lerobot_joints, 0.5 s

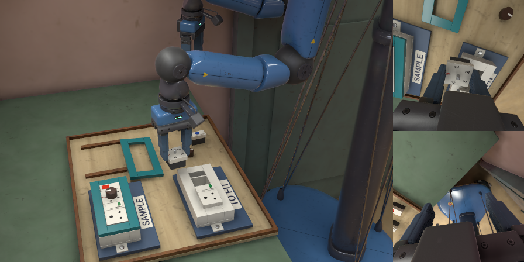R joints -29 14 95 0 -109 29, 461 -4 148, 0 0 -100, 0 -100 0, 94. L joints 46 1 107 1 -108 -92, 331 471 124, 1 -1 -100, -72 -69 -1, 44. Torso joints 741. Base. Camera -25 1311 775, 28 -79 -55, -94 -34 0
{"right_j1.pos": -29.0, "right_j2.pos": 14.0, "right_j3.pos": 95.3, "right_j4.pos": 0.0, "right_j5.pos": -109.3, "right_j6.pos": 29.0, "right_grip.pos": 100, "left_j1.pos": 45.8, "left_j2.pos": 1.1, "left_j3.pos": 107.2, "left_j4.pos": 0.7, "left_j5.pos": -108.0, "left_j6.pos": -91.8, "left_grip.pos": 47, "t1.pos": 740.7, "forward.pos": 0.0, "left.pos": 0.0, "turn_left.pos": 0.0}

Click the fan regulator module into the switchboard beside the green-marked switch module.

{"right_j1.pos": -29.0, "right_j2.pos": 14.0, "right_j3.pos": 95.3, "right_j4.pos": 0.0, "right_j5.pos": -109.3, "right_j6.pos": 29.0, "right_grip.pos": 100, "left_j1.pos": 55.7, "left_j2.pos": -4.9, "left_j3.pos": 109.7, "left_j4.pos": -0.1, "left_j5.pos": -104.9, "left_j6.pos": -109.5, "left_grip.pos": 37, "t1.pos": 740.8, "forward.pos": 0.0, "left.pos": 0.1, "turn_left.pos": 0.0}
